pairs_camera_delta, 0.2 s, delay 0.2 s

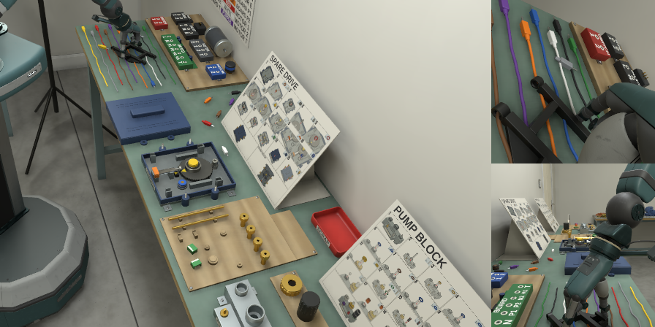R -439 -435 2035, -8 80 60, 48 -49 73, 62, tips 15 -5 124, 15 98 126, 6 45 64. Base. Camera 1109, 12 -73 -67

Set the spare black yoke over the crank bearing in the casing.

position x=-2 y=+0 z=+1 rotation rx=-2.0 ry=-5.2 rz=-16.8 grip=-15 thumb thumb_x=-1 thumb_y=+7 thumb_z=+1 index index_x=+1 index_y=-8 index_z=+2 middle middle_x=+0 middle_y=+0 middle_z=+0 | base forward=+0 left=+0 turn_left=+0.0
